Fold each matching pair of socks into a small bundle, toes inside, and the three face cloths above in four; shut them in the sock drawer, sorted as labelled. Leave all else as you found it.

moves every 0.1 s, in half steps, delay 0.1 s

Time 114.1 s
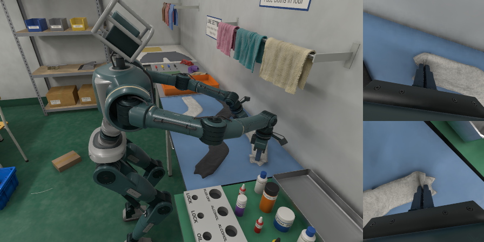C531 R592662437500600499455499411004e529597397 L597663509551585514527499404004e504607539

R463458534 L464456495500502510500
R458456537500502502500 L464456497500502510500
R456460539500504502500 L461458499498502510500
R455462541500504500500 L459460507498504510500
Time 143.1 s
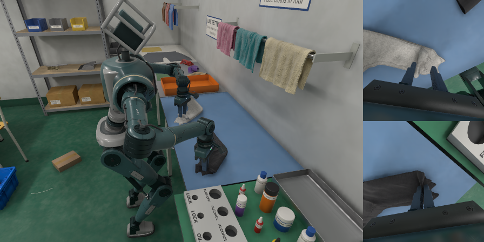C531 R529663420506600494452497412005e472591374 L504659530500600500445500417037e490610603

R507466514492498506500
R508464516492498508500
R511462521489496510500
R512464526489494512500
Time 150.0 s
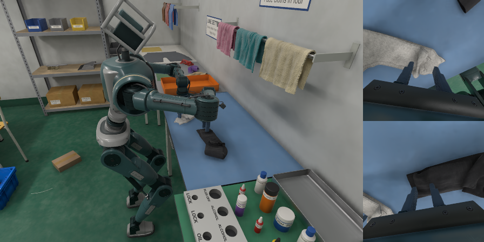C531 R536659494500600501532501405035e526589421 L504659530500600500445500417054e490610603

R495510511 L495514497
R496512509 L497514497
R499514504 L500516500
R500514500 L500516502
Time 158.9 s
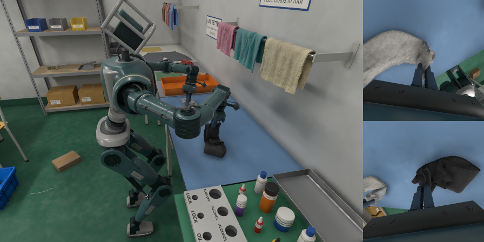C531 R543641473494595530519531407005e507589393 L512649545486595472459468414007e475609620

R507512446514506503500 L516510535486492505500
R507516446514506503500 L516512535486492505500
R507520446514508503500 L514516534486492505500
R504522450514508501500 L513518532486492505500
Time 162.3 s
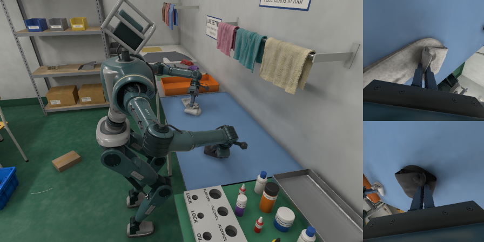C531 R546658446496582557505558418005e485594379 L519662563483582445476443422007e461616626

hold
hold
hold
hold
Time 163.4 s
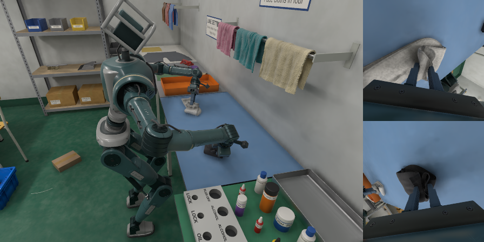C531 R546655444497582557505557418022e484593379 L520658565484582446478443421024e461615627

R504460476492500498500 L504464536511490498500
R506460477490500500500 L499478539515484499500
R505466481488498499500 L492490543519480498500
R506472483484498498500 L489498547523478497500
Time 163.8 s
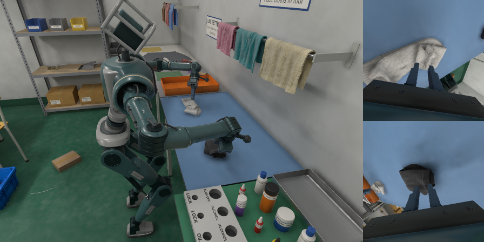C531 R547646438497586551506551414022e482592377 L520651574491588453486453413024e457609631

R506476485482500500500 L486500548527476498500
R507476487482500500500 L486500548527474498500
R508476492484500500500 L486500548527474498500
R507472496482500498500 L486502548527476498500
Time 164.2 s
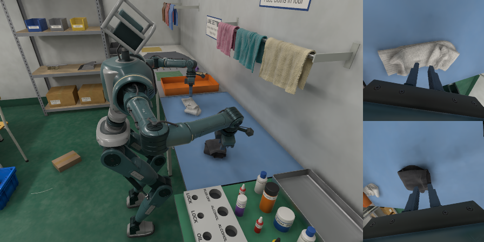C531 R548642436498591540506540409022e483591378 L518651583499595468500468405024e452606633

R506468499478500499500 L487508546529476501500
R508462502471500499500e531484516 L487516544528476505500e493498502
R510460502469500499500 L489526538526478504500e495494503
R510460502472500497500 L488530532521482505500e498498501
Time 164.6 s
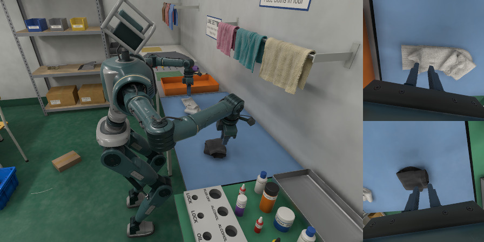C531 R550635436499597524506524403022e488590380 L515654592501599487517487402024e448604635

R508470502478500499500 L490526524518486504500
R508476502484500498500 L491522519514490503500
R504488501490500500500 L496514509
L497504503502498500500
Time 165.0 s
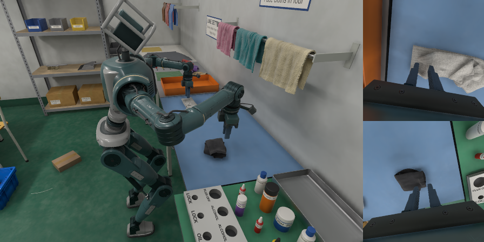C531 R551629436500600509506509401022e494587384 L513659597500600499526499404024e448604635

R500500500 L500500500
L500500500
L500500500500500500527
L500504500
L500510498
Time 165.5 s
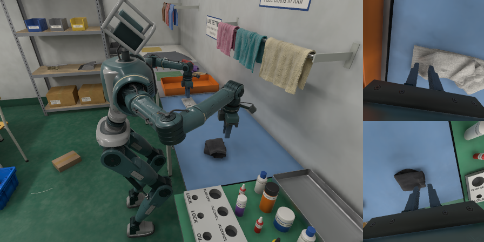C531 R551629436500600508506508401022e495587384 L513659597500600500527500404027e448604635

L500514498
L500516498
L500518500
L500518500
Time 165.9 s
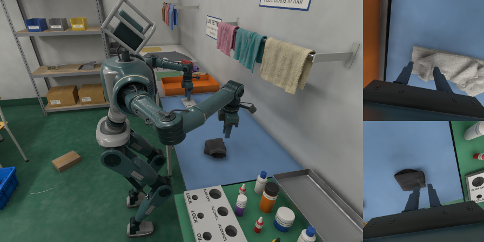C531 R551629436500600508506508401022e495587384 L513661597500600500527500404051e448605635

L500514500
L500510500
L500506500
hold
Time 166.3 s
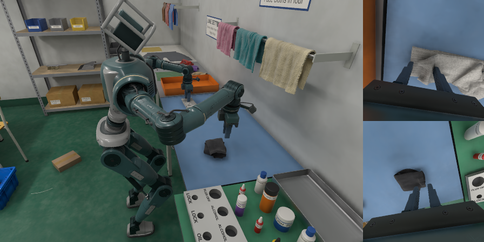C531 R551629436500600508506508401022e495587384 L513665597500600500527500404051e448606635

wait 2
L500502500
L500504500
L500506500
L500508500
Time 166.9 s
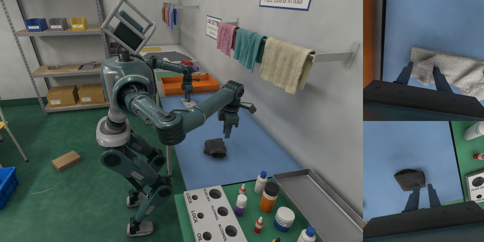C531 R551629436500600508506508401022e495587384 L513665597500600500527500404051e448606635

L500508500
L500508500
hold
L500508500502500500500
hold
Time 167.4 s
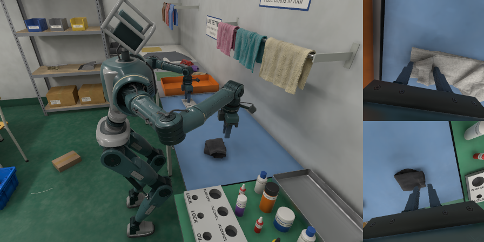C531 R551629436500600508506508401022e495587384 L513666597500600499527499404051e448606635

hold
hold
L498508501500500500497
hold
L500506502502500500497
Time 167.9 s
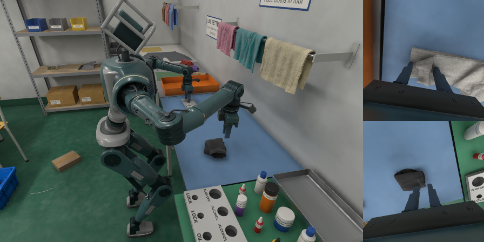C531 R551629436500600508506508401022e495587384 L513666597500600499527499404049e448606635

L500506502501500502497
L498506501501500502497
L498508501502500500497
L498508501502500500497
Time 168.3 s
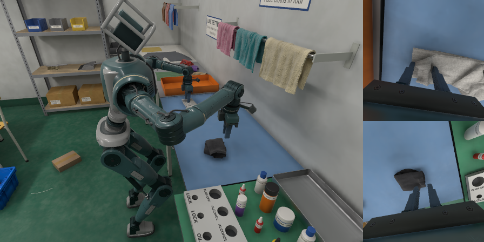C531 R551629436500600508506508401022e495587384 L513666597500600499527499404043e448606635

L498508501501500502497
L498508501501500502497
L498508501502500500497
L497508503502500500497
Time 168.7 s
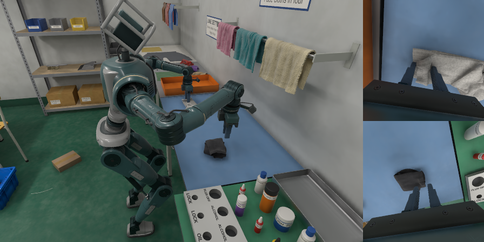C531 R551629436500600508506508401022e495587384 L513666596500600500526500404038e448607634

L497508503501500502497
L497508503501500502497
L497506503501500502497
L497508503502500500497
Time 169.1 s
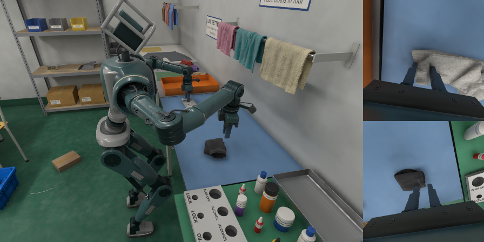C531 R551629436500600508506508401022e495587384 L513666596500600500526500404033e448607634

L500508502500498500497
L500508502500498502497
L497508503501500502497
L497506503502500500497
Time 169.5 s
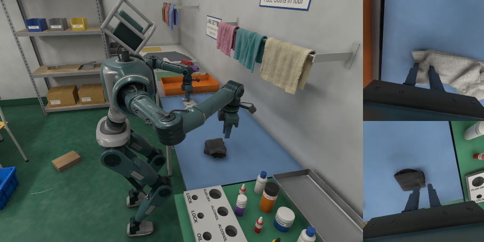C531 R551629436500600508506508401022e495587384 L513666597500600499527499404026e448607634

L498508501502500500497
L498508501501500502497
L498508501501500502497
L497508503501500502497
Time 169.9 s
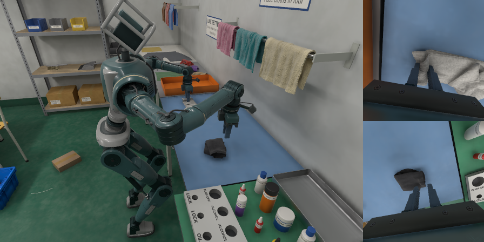C531 R551629436500600508506508401022e495587384 L513666596501600500527499404022e448607635

L497508503502500500497
L497508503502500500497
L498508501500500500497
L497508503500500502497
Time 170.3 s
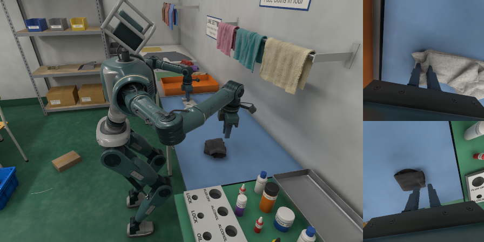C531 R551629436500600508506508401022e495587384 L513666597501600500527500404016e448607635

L497508503501500502497
L500508502501500502497
hold
L498508501502500500497
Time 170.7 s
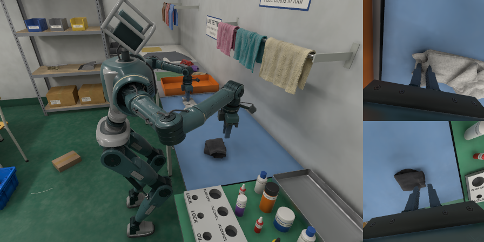C531 R551629436500600508506508401022e495587384 L513666597500600500526500404012e448607635

hold
L498508501500500502497
L498508501500500502500
hold
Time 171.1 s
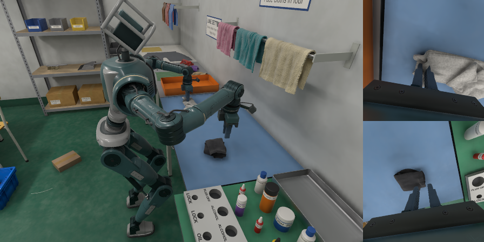C531 R551629436500600508506508401022e495587384 L513666597500600500526500404007e448607635

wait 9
L500506502
hold
hold
hold
L500500500
L500496498502500500500
L501490496506500501500
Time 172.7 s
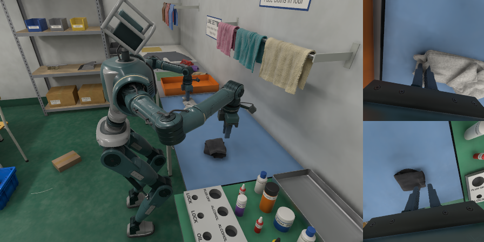C531 R551629436500600508506508401022e495587384 L513666597500600500526500404006e448606635

L499482494508500502500
L502472490510500502500
L503464486510502502507
L505460481511502505500
